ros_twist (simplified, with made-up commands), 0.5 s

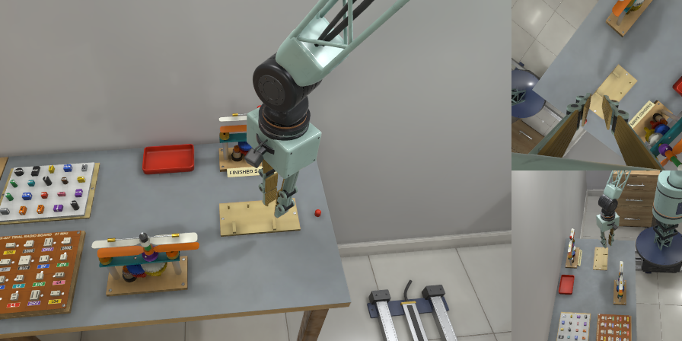R 255 -730 129, 2 0 -100, 2 -100 0, 30. Base. Camera 600 -331 879, -37 -51 -78, -81 58 1

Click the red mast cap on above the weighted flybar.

twist: {linear: {x: -0.193, y: 0.042, z: -0.091}, angular: {x: 0.01, y: 0.00, z: -0.47}}
gripper: {position: 0.030}
cmd_vel: {linear: {x: 0.000, y: 0.000}, angular: {z: 0.000}}
